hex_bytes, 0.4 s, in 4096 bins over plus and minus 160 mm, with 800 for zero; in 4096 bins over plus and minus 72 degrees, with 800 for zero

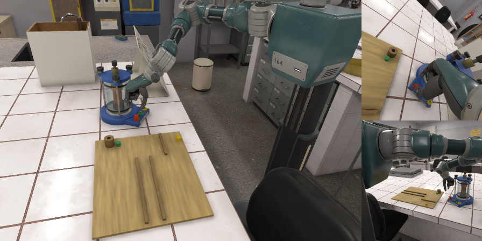R -156 529 901, -1 100 2, -100 -1 2, 17, tips 15 24 124, 15 69 125, 7 44 74, -10 40 66, -22 39 59. Base. Camera 644, 2 55 84, 100 -4 0

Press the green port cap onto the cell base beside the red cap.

946882850809805643D2C800800800800800800800800800800800800800800800800800800
